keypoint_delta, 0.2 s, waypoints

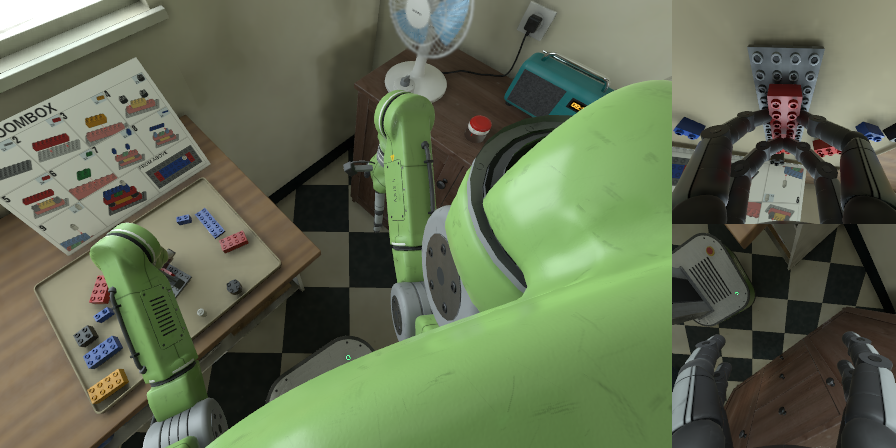R 102 621 390, -3 100 2, -10 -2 99, 126, tips 18 -74 147, 18 74 147, -18 74 147, -18 -74 147. L -432 695 244, -38 90 21, -47 0 -88, 25, tips 18 20 145, 18 -21 146, -18 -5 146, -18 4 146. Base. Camera 1538, 0 89 46, 100 0 0

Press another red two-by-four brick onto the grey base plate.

R500500500 L501513500507500512494500486t501475489i501536481m500535475r500465474 B500500500
